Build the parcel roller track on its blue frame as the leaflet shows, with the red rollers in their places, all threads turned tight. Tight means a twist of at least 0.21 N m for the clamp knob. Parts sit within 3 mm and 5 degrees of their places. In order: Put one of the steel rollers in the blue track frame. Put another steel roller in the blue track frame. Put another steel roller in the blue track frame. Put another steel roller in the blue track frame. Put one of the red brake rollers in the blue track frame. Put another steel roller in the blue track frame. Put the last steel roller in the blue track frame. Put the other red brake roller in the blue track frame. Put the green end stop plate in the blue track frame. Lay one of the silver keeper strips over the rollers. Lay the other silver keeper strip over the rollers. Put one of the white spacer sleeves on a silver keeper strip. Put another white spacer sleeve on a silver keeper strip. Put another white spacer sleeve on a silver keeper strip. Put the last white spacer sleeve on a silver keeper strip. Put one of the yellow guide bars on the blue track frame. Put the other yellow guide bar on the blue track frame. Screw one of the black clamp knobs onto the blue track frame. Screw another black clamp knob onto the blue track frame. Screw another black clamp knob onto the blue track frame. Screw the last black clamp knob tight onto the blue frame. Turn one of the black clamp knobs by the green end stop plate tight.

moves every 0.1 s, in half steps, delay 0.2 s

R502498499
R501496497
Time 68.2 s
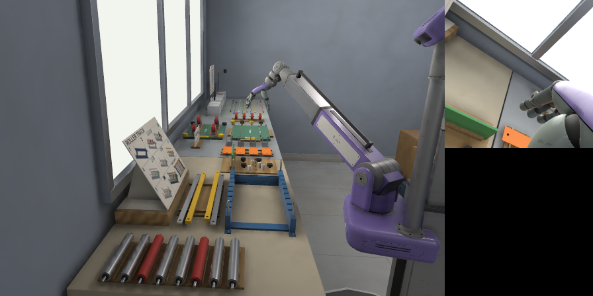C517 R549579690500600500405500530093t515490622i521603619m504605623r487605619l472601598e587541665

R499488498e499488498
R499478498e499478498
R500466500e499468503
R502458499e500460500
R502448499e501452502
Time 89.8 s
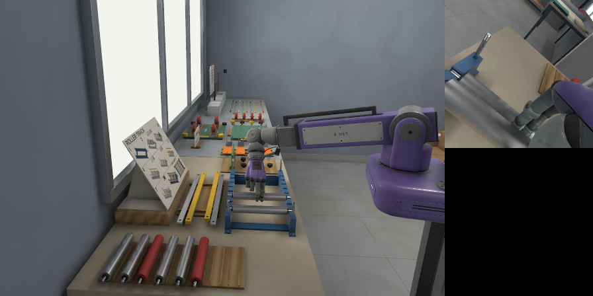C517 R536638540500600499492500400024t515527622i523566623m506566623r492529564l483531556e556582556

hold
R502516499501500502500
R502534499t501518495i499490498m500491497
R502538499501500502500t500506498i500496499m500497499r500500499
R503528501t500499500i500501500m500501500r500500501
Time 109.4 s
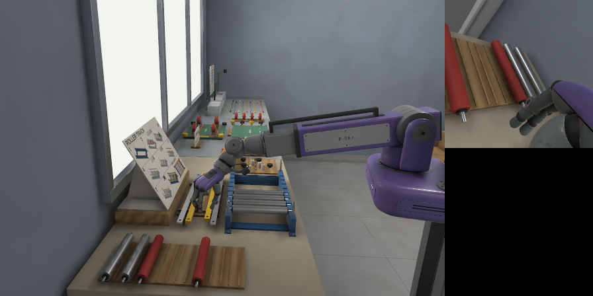C517 R484634507490599501415492448037t515521622i523573623m506574623r492531578l482532570e537581523

R416508407493542509500
R416508407493542509500
R416508407493542511500
R417506409495542508500
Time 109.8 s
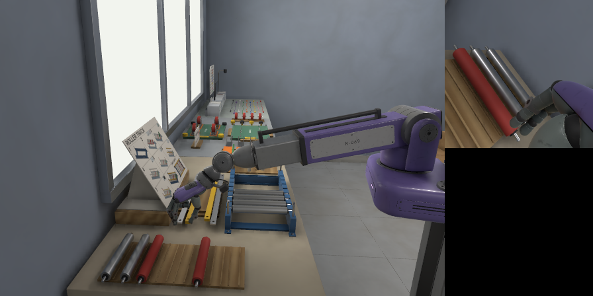C517 R467636489486599501404486475037t515521622i523573623m506574623r492531578l482532570e526584503

R420506412495540508500
R438512431495530508500
R464524460496518506500
R486524484
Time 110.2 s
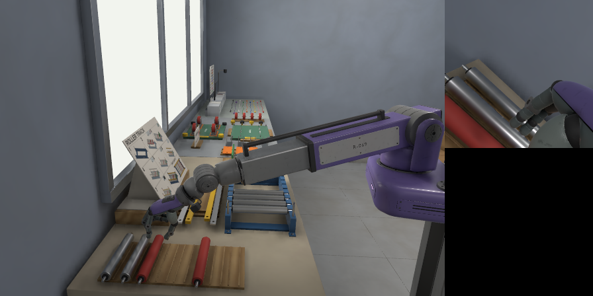C517 R450638471482598502402482503037t515521622i523573623m506574623r492531578l482532570e512588481

hold
hold
hold
hold
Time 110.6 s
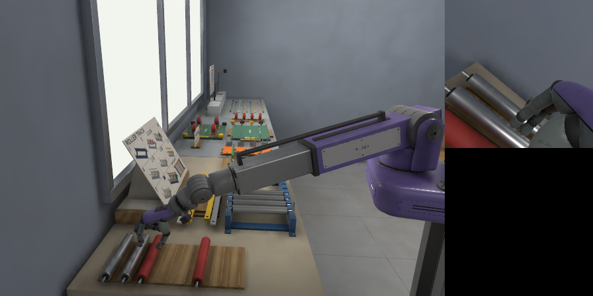C517 R446642467480598501402480508037t515521622i523573623m506574623r492531578l482532570e508593474

hold
hold
R503498503
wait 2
R501496502
hold
R503498501
R503510501501500502500
R503524501
R501538502
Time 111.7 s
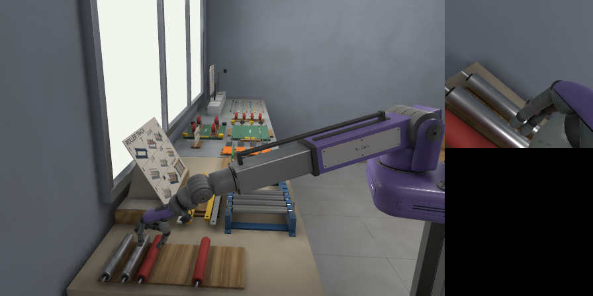C517 R447642468480598502402480508037t515521622i523573623m506574623r492531578l482532570e508593474

R501544502t500501500i500496500m500497500
R503538501t500505500i500493500m500494500
R503526501t500508500i500493500m500494500
R503512501i500493500m500494500
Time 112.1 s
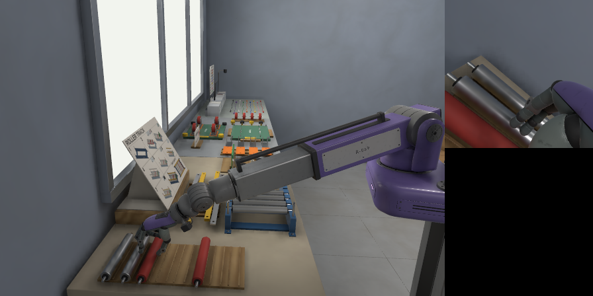C517 R446649468479598502402479508036t515522622i523572623m506573623r492531578l482532570e508599474

Rt500501499i500497499m500498499
Rt501509497i499492498m500494497r500500498l501500499
Rt502518494i498488497m500490496r500499496l501499496
Rt502524491i498486496m500488495l502499496
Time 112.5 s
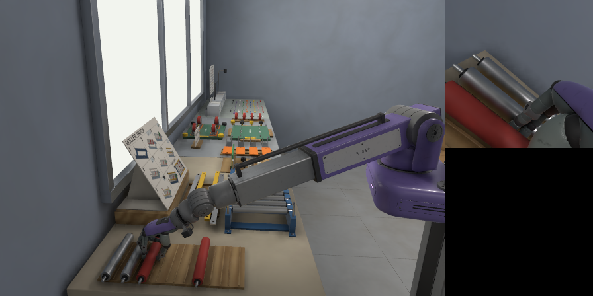C517 R447652468479598502403479508027t515525622i524567623m506567624r492531578l482532570e508602474

R501490502m499490496r500499496l502499496
R501470502t502524492m499490496r500499496l502500496
R508438510500498500500r500499496l501499496
R522410524502492499500t503524492r500499496l501499496
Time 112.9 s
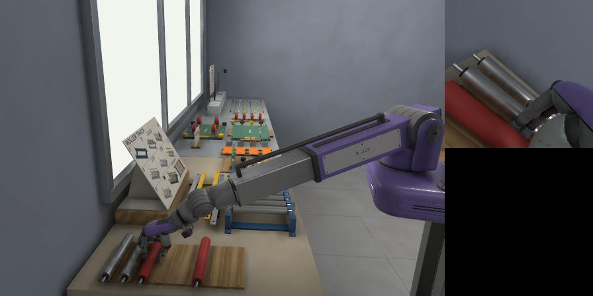C517 R447652468480598502402479508025t515526621i523565623m507566622r492530575l483531566e508602474

R540406545504482499500r500499496l500499496
R559426567505472496500
R573452586507466495500r500499496
R577468593506462493500r500499496l501501498
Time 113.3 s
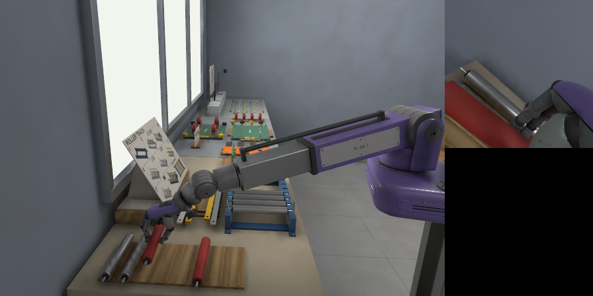C517 R450638472480598502402480502025t515526622i523565623m506566622r492529570l484530561e512589479

R581474596506460493500
R581474596504460494500
R581474596504462494500r500500497l500501499
R581476598504462494500
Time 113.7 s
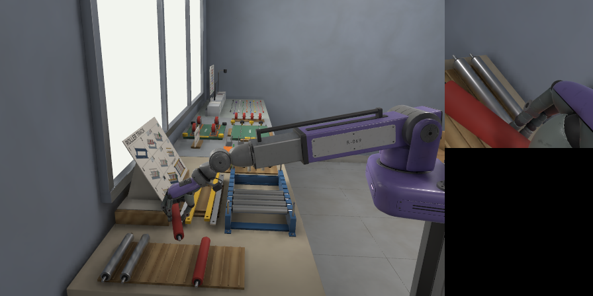C517 R466631490483599502404484476025t515526622i523565623m506566622r492528567l484530558e525581500

R583478597504460494500
R581478596504460494500
R581476596504460492500
R581476598505460492500
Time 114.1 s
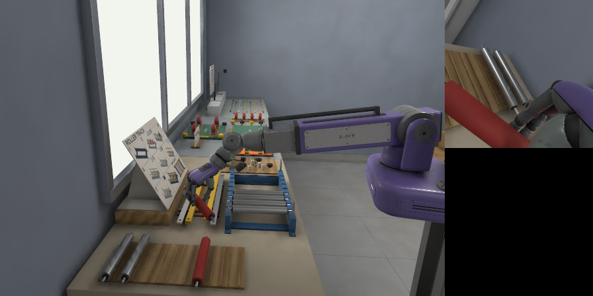C517 R482626509486599501414488451025t515526622i523565623m506566622r492528565l483531556e536576522

R581478598504460492500
R581478598504460492500
R581478598504462492500
R581476596504462492500
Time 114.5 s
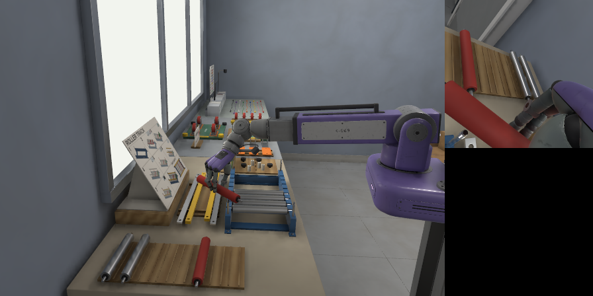C517 R498622528489599501430493429024t515526622i523565623m506566622r492528565l483531556e544571542

R581476596503460490500
R581478598503460490500
R581480598501460491500
R581482598502460493500
